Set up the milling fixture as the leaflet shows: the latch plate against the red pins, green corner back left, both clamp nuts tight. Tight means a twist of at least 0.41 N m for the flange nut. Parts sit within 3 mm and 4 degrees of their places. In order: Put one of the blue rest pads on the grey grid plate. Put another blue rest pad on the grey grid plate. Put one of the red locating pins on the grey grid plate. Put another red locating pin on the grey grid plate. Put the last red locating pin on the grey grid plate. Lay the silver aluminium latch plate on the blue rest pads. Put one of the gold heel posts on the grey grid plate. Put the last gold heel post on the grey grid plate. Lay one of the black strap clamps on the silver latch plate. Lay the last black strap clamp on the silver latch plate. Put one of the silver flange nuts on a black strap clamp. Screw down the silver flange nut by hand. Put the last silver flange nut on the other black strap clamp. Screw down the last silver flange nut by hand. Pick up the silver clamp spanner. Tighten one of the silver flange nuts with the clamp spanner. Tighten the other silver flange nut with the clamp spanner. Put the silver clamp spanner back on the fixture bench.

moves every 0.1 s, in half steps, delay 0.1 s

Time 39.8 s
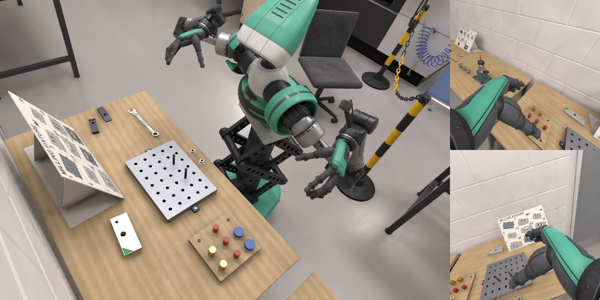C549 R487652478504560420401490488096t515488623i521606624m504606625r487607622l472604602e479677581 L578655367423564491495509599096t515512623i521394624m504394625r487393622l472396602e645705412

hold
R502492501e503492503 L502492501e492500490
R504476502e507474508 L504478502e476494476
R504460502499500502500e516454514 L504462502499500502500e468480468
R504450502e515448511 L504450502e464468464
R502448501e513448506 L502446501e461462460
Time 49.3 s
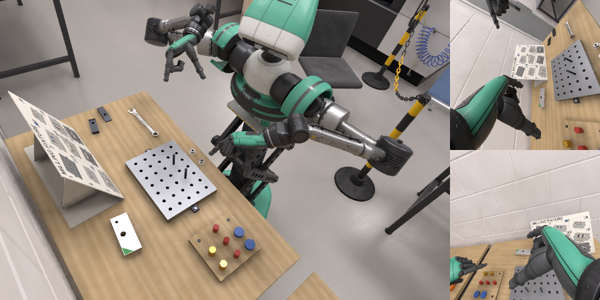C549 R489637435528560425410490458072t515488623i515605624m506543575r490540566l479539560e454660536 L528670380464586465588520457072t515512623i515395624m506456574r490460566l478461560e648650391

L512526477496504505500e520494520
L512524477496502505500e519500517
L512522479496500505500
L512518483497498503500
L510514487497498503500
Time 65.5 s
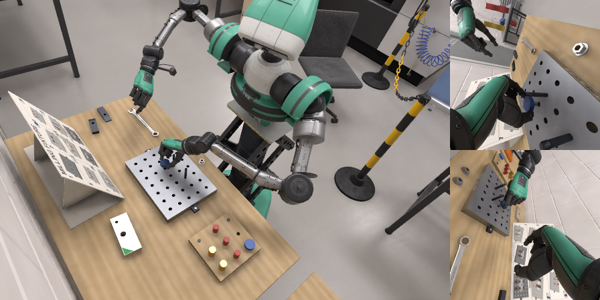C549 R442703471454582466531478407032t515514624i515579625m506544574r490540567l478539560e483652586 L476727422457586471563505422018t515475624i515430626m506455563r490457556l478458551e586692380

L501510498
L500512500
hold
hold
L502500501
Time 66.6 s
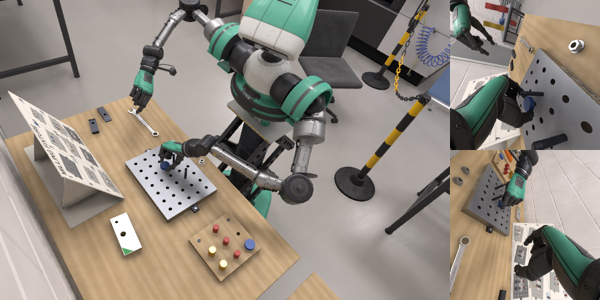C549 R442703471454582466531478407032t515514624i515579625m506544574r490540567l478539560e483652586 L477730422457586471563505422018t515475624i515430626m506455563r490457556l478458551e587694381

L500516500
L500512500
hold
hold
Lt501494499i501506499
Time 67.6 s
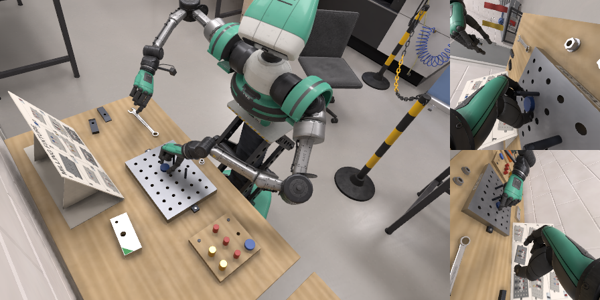C549 R442704471455582466531478407032t515514624i515579625m506544574r490540567l478539560e483652586 L477732422458586471563505422021t514478624i516428626m506455563r490457556l478458551e587694381

L511434490t500509500i500492500m500501504r500502504l501502502
L527434479500498500500t500509500i499492500m500502507r500501504l500501503
L549452459500492500500t501507500m500502508r500502507l501502505
L569478439500486500500m500500506l500501503
L579496430500486500500m500499504r500500504
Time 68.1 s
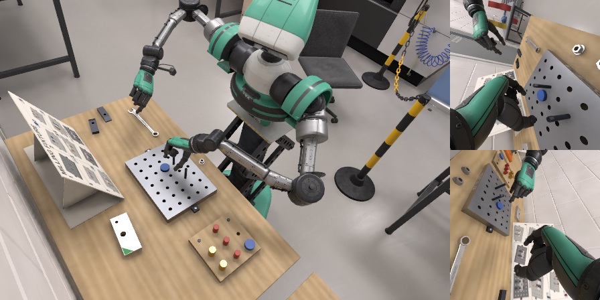C549 R442704471455582466531478407032t515514624i515579625m506544574r490540567l478539560e483652586 L484718415458586469566505425034t515487624i515420626m506457571r490459561l478460555e592688377

L582504429499486497500m500499503r500500502l500500502
L580504429499486497500r500500502
L580506429498488499500
L581506427498488499500r500500502l500500502
L581504427499486497500
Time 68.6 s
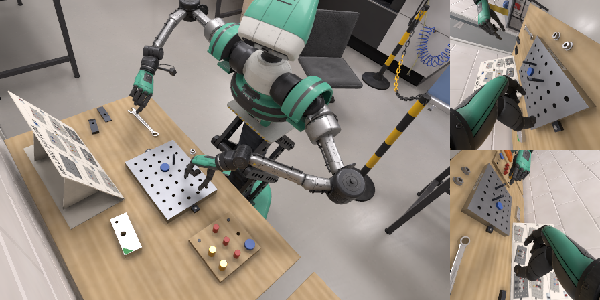C549 R442703471455582466531478407032t515514624i515579625m506544574r490540567l478539560e483652586 L507718396462585464575504433035t515488624i515419626m506456574r490459565l478460558e620678377

L580504429501486498500
L580506429500488500500l501501501
L579504426498488499500
L579504426499486497500
L581506427499486497500
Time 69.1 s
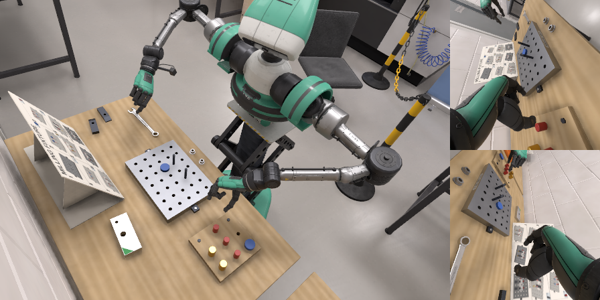C549 R442703471455582466531478407032t515514624i515579625m506544574r490540567l478539560e483652586 L531720374468585458583503444035t515488624i515419626m506456574r490459566l479461560e645656388

L581506427498486499500e542454543
L580504429500486500500
L578506430500486500500
L567512438499488497500
L552516453499492497500
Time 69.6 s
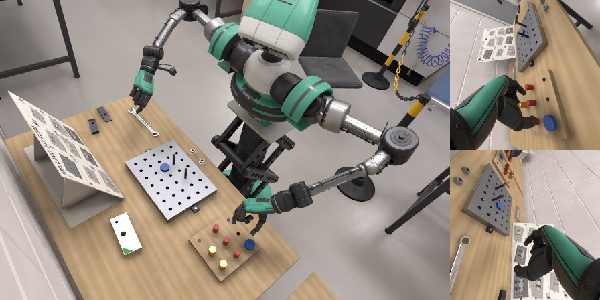C549 R442703471454582466531478407032t515514624i515579625m506544574r490540567l478539560e483652586 L551721357474585455589503454035t515488624i515419626m506456574r490459566l479461560e654648397

L530526472
L515534485
L505524494
hold
L499500502
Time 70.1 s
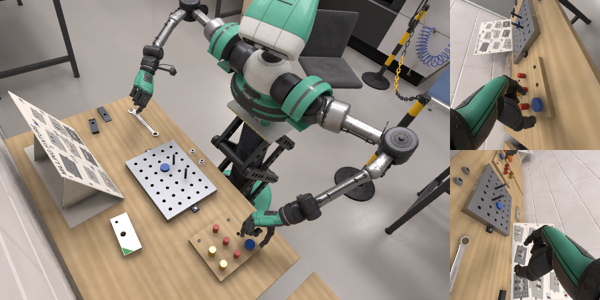C549 R442703471454582466531478407032t515514624i515579625m506544574r490540567l478539560e483652586 L557727351475585454590502456035t515488624i515419626m506456574r490459566l479461560e655649398

hold
hold
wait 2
L501512498t500495500i500505500
L501526498
L499530497t500495500i500505500
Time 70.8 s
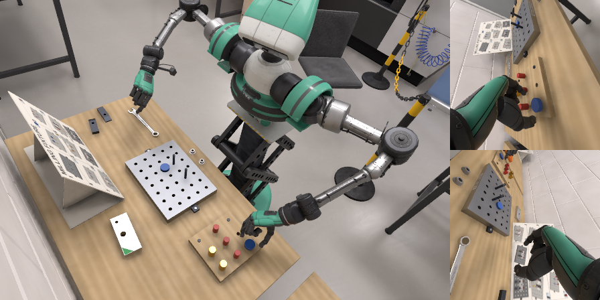C549 R442703471454582466531478407032t515514624i515579625m506544574r490540567l478539560e483652586 L557729351476585454590502456032t515486624i515422626m506456574r490459566l479461560e654650397

L499528497t500496500i500506500
L499516497499498502500t500496500i500506500
Lt500496500i500506500
Lt500496500i500506500
Lt500496500i500507500
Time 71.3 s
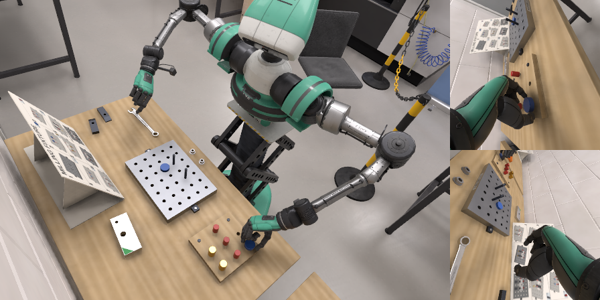C549 R442703471454582466531478407032t515514624i515579625m506544574r490540567l478539560e483652586 L557734351475585453590502457022t515480624i515430626m506456574r490459566l479461560e653652396

L500500500t500501500i500503499
Lt500496499i501506498m500500499r500500499l500500499
Lt500491498i501509497m500500497r500500497l500500498
Lt501487497i502511497l501500497
Lt501488498m500500497r500500497
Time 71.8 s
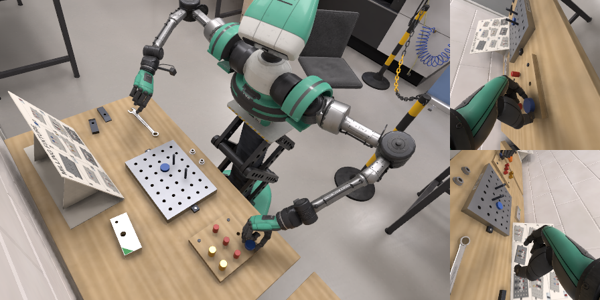C549 R442703471454582466531478407032t515514624i515579625m506544574r490540567l478539560e483652586 L556734351475585453590502457019t515479624i515433625m506456572r490459565l479461558e653652396

Li501511498m500500497r500500497l501499497
Lm500500497r500500497
Lm500500497r500500497l500500498
L500498500m500500497r500500497l500500498
L500486500
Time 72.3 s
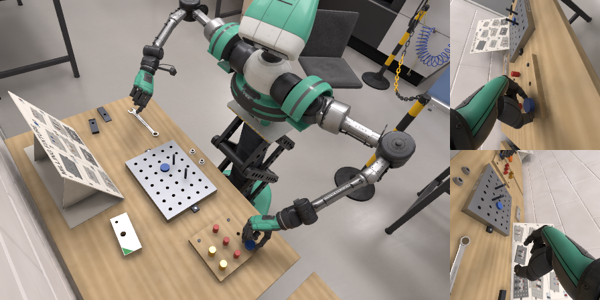C549 R442703471454582466531478407032t515514624i515579625m506544574r490540567l478539560e483652586 L556734351475585453590502457019t515478624i515432626m506456568r490459560l479461555e653652396

L500474500m500500497r500499497l500499498
L499464502
L492462507500502500500
L470468528500506500500m500499498r499499498l500499499
L443478549500510500500
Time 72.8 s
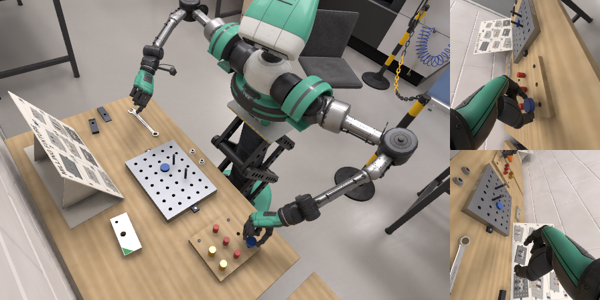C549 R442703471454582466531478407032t515514624i515579625m506544574r490540567l478539560e483652586 L555726352475585453590502456019t515478624i515433626m506456564r490459557l479460552e654649397

L426488563500514500500
L421492568500516500500
L421492570500516500500
L421490570500514500500
L421490570500514500500
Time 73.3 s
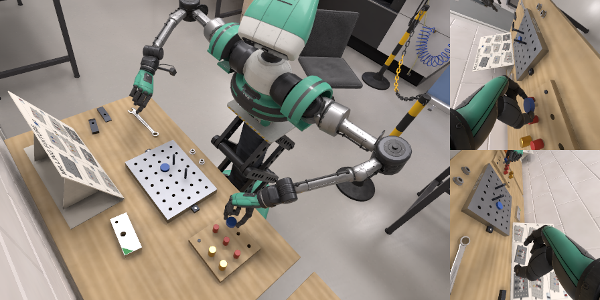C549 R442703471454582466531478407032t515514624i515579625m506544574r490540567l478539560e483652586 L537724367470585457584502446019t515478624i515433626m506455563r490458556l478459551e648654390

L421492570500514500500
L419492569501514503500
L419492569501516503500
L421492570500516500500e421558471
L421492570500514500500e412552476
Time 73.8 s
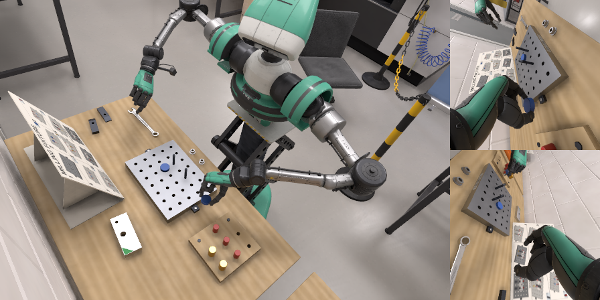C549 R442703471454582466531478407032t515514624i515579625m506544574r490540567l478539560e483652586 L515722386464585462576503435019t515478624i515433626m506455563r490458556l478459551e632671380

L421492568499514502500
L424494567499516502500
L435500556499514502500
L450508543500510500500
L469520525
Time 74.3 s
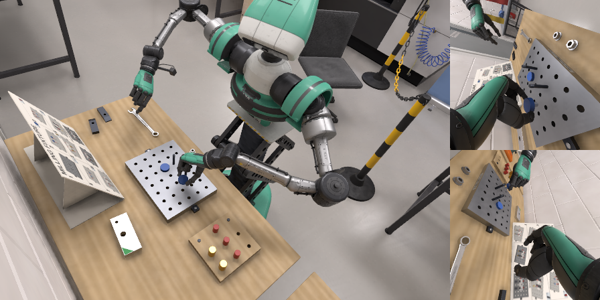C549 R442703471454582466530478407032t515514624i515579625m506544574r490540567l478539560e483652586 L492721404459585467566502425019t515478624i515433626m506455563r490458556l478459551e605685376

L485530513
L498522505
hold
hold
hold
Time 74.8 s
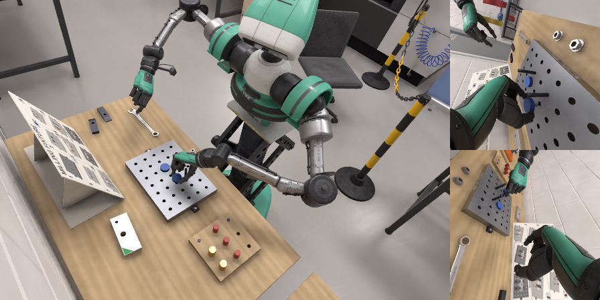C549 R442703471454582466531478407032t515514624i515579625m506544574r490540567l478539560e483652586 L489726407459585467565502424019t515478624i515433626m506455563r490458556l478459551e603688377

L500500500
hold
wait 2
L499502502496500498500
L498506504495500496500
L499506502
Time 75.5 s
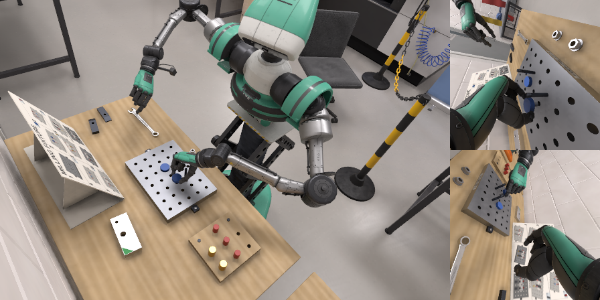C549 R442703471454582466531478407032t515514624i515579625m506544574r490540567l478539560e483652586 L489727407460585466565500424019t515478624i515433626m506455563r490458556l478459551e602688377

L500508500498500499500
L500510500
L500512500
hold
hold
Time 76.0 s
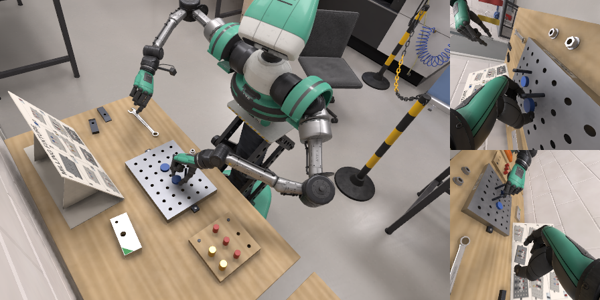C549 R442703471454582466531478407032t515514624i515579625m506544574r490540567l478539560e483652586 L489730407460585465565499424019t515478624i515433626m506455563r490458556l478459551e602689377

hold
L502506501
L502512501t500489498i502511497r500499500
L500516500
L500514500
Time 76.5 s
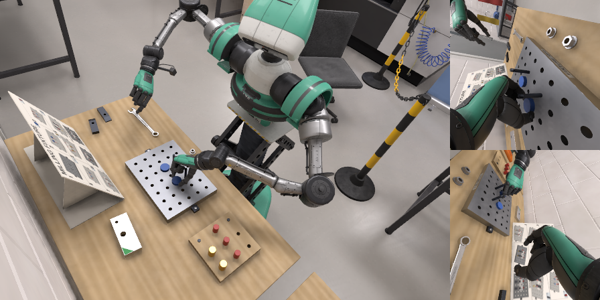C549 R442703471454582466531478407032t515514624i515579625m506544574r490540567l478539560e483652586 L489731407460585465565499424019t515478624i515433626m506455563r490458556l478459551e602689378

L500510500
hold
hold
Lt500494499i501505499
Lt501500500i501500500
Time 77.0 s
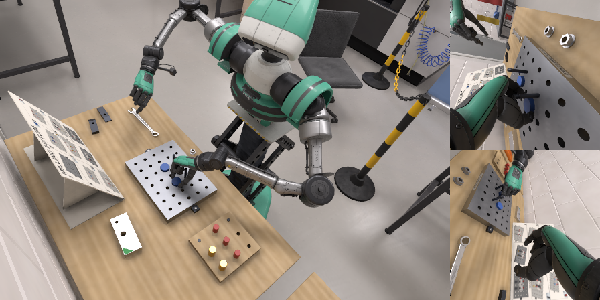C549 R442703471454582466531478407032t515514624i515579625m506544574r490540567l478539560e483652586 L489733407460585465565499424020t515479624i515433625m506455563r490457556l478459551e602690378

L500500500t500501500i500499500
L500496500t500502500i500498500
L500474500t500502500i500498500
L504452495t500503500i500498500
L524452471500498500500t500505500i500493500m500501504r500501502l500501502
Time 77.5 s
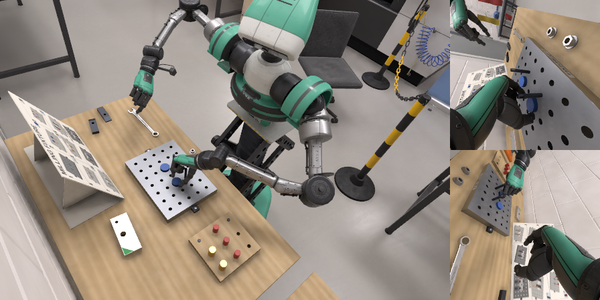C549 R442704471455582466531478407032t515514624i515579625m506544574r490540567l478539560e483652586 L489729407460585465565499424023t515481624i516430625m506455563r490457556l478459551e602689378

L547464444500496500500t500502500i500493500m500500506r500502506l500502505
L561474427501496503500m500500506r500501505
L567480418501494503500m500500506
L568482417502494501500m500501505r500500502l501500502
L567484418500494500500m500501504r500500502
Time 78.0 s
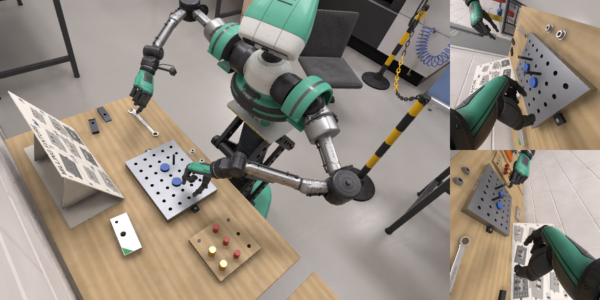C549 R442703471454582466531478407032t515514624i515579625m506544574r490540567l478539560e483652586 L505721388460584464568501427029t515484624i516423625m506456572r490459562l478461556e622677377

L567484418500494500500r500500502l501500502
L567486418499494502500r500500502l500500502
L565488419499494502500r500500502
L559496428502494501500l500500501
L545510444502496501500r500501501
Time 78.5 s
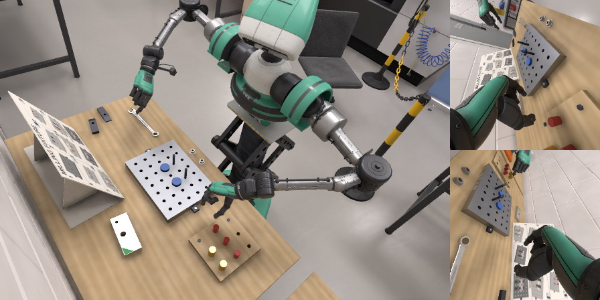C549 R442703471454582466531478407032t515514624i515579625m506544574r490540567l478539560e483652586 L523717367461584462572502431029t515484624i516423625m506457574r490459565l478461559e638664383

L530526463500498500500r500501501
L513538482
L503540493
L500526500
hold
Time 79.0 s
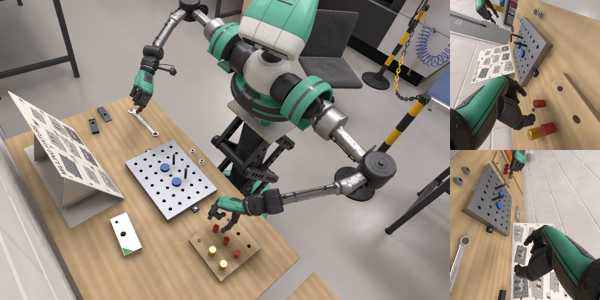C549 R442703471454582466531478407032t515514624i515579625m506544574r490540567l478539560e483652586 L527726362461584462573502431029t515484624i516423625m506457574r490460566l478461559e640664383

hold
hold
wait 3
L500512500t500495500i500505500
L502524501
L502530501500498500500t500495500i500505500
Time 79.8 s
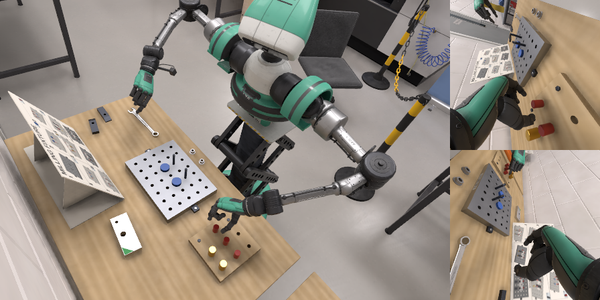C549 R442703471454582466531478407032t515514624i515579625m506544574r490540567l478539560e483652586 L527727362461584461573502431026t515482624i516425625m506457574r490460566l478461559e639665383

L502526501t500496500i500505500
L500516500t500496500i500505500
Lt500496500i500505500
Lt500496500i500505500
Lt500496500i500505500
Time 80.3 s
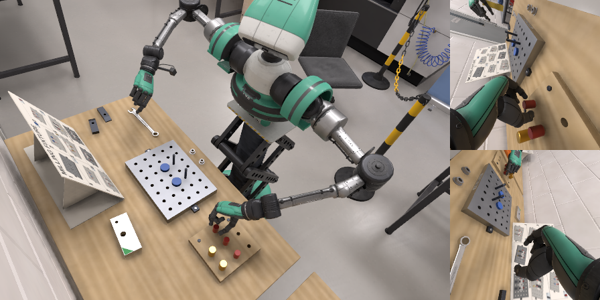C549 R442703471454582466531478407032t515514624i515579625m506544574r490540567l478539560e483652586 L527732362462584461573502432016t515475624i516433626m506457574r490460566l478461559e639666383

Lt500496500i500505500
Lt500496500i500505500
Lt500495500i500506500
Li500504500
Lt500497499i500504499
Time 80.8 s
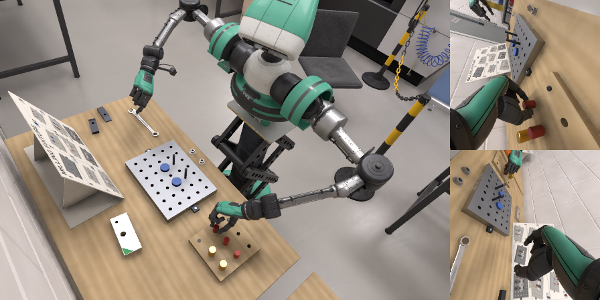C549 R442703471454582466531478407032t515514624i515579625m506544574r490540567l478539560e483652586 L527732362462584461573502432008t515471625i516439626m506457574r490460566l478461559e639666383

Lt500493498i501508497m500500499r500500498l501500499
Lt501489496i502512495m500500497r500500497l501500497
Lt501488497i502511496
L500498500t501487496i502512496m500500497r500500497l501500497
L500486500i502511497m500500497r500500497l501500498
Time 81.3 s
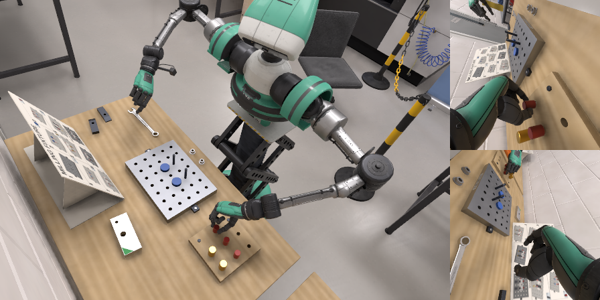C549 R442703471454582466531478407032t515514624i515579625m506544574r490540567l478539560e483652586 L527732362462584461573502432007t515470624i516441625m507456571r490460563l479461557e639666383

L499472502m500500497l500500498
L498462504m500500497r500500497l500500498
L491462509500502500500
L469470530500510500500t501489497i502513496m500500497r500499497l500499498
L443478553500518500500
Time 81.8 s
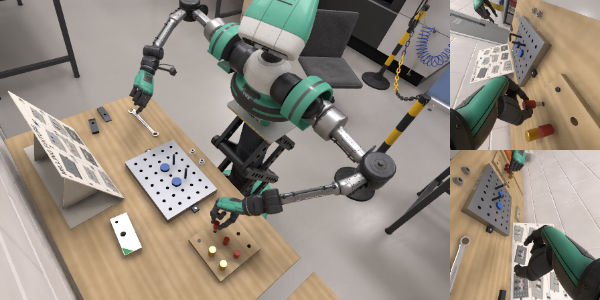C549 R442703471454582466531478407032t515514624i515579625m506544574r490540567l478539560e483652586 L527725363462584461573502432006t515469624i516440626m507456567r490460559l479461554e639664383

L426486568500524500500m500500497l500499498e442540474
L422490572500526500500i501512496r500499499l500499499
L421490574500526500500
L423492575500526500500m500499498r500499499l500499499
L422492572500524500500
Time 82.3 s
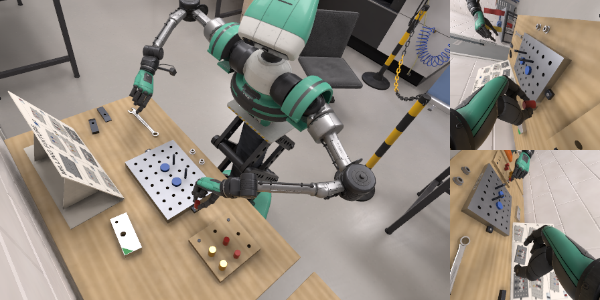C549 R442703471454582466530478407032t515514624i515579625m506544574r490540567l478539560e483652586 L505721382454584471555502417006t515470624i516440626m507456564r490459557l478459552e619677376

L422492572500524500500
L421490574499526502500r499499499e406526495
L421490574499526502500e403520500
L422492572500526500500e400518508
L424494571502526501500e401514515
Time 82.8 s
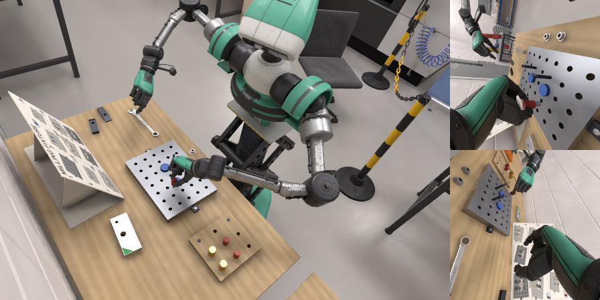C549 R442703471454582466530478407032t515514624i515579625m506544574r490540567l478539560e483652586 L483719402449584483534501406007t515470624i516440626m507455562r490458556l478458551e593684376

L435498563502522501500
L447504549499516502500
L469522530499508502500
L485532513
L497522503
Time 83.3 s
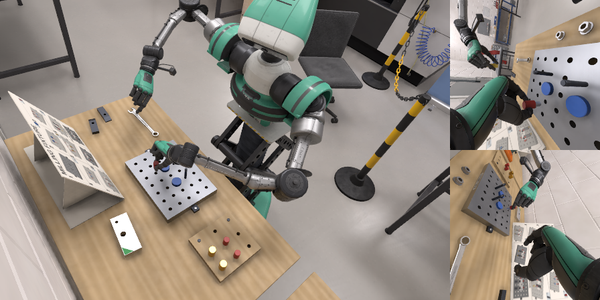C549 R442703471454582466530478407032t515514624i515579625m506544574r490540567l478539560e483652586 L469721415447584491520502402007t515470624i516440626m507455562r490458556l478458551e579687380

hold
L502500501
hold
hold
hold
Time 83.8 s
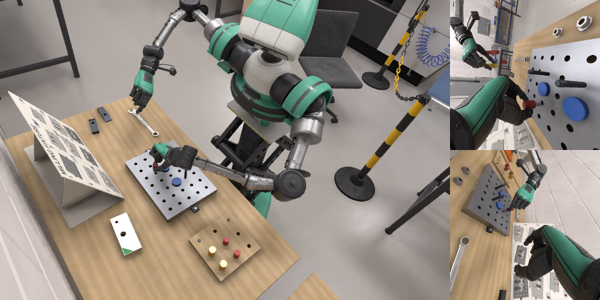C549 R442703471454582466531478407032t515514624i515579625m506544574r490540567l478539560e483652586 L469724416446584491520502402007t515470624i516440626m507455562r490458556l478458551e578688380

hold
L500502500
L501504503
L501506503
L500506500
L500510500
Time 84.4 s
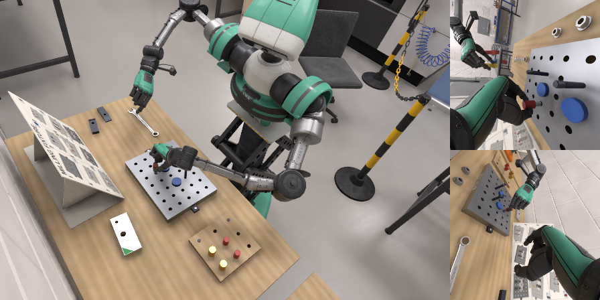C549 R442703471454582466531478407032t515514624i515579625m506544574r490540567l478539560e483652586 L469726416446584491520502402007t515470624i516440626m507455562r490458556l478458551e578689381

L500512500
hold
hold
hold
L502506501
L502514501
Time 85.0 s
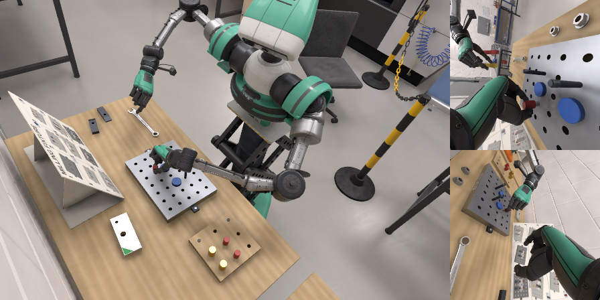C549 R442703471454582466531478407032t515514624i515579625m506544574r490540567l478539560e483652586 L469728416446584491520502402007t516470624i516440626m507455562r490458556l478458551e579690381

L500518500
L500514500
L500508500
hold
hold
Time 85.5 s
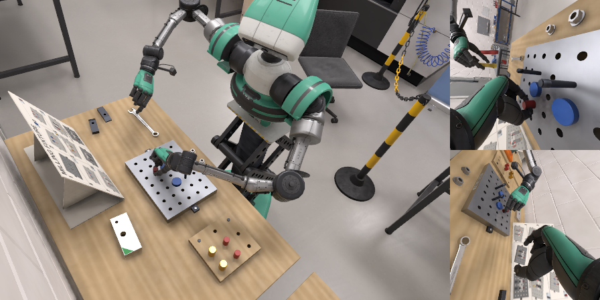C549 R442703471454582466531478407032t515514624i515579625m506544574r490540567l478539560e483652586 L469731416446584491520502402007t516470624i516440626m507455562r490458556l478458551e579691382

Lt500494499i501506498
Lt501500500i500501500
L500498500t500501500i500499500
L500494500t500501500i500498500
L500476500t500502500i500498500
L504456495t500502500i500497500
L523456478500494500500t500508500i500490500m500501504r500500503l500501503
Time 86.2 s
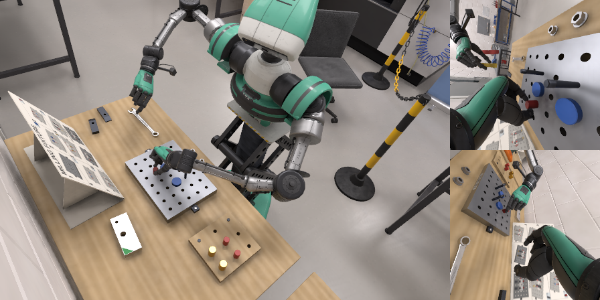C549 R442704471455582466531478407032t515514624i515579625m506544574r490540567l478539560e483652586 L469728416446584491520502402011t515472624i515437626m507455562r490458556l478458551e579691381

L546470457501486498500t500508500i500489500r500501504e555478476
L564484441501480498500t500505500m500501508r500502507l501502506e577478475
L572490433500478500500m500501507l500501504e590480481
L572496432500476500500m499500506r500500504l500500503e592480486
L572496432500476500500i500500499m499500504r500500502l500500502
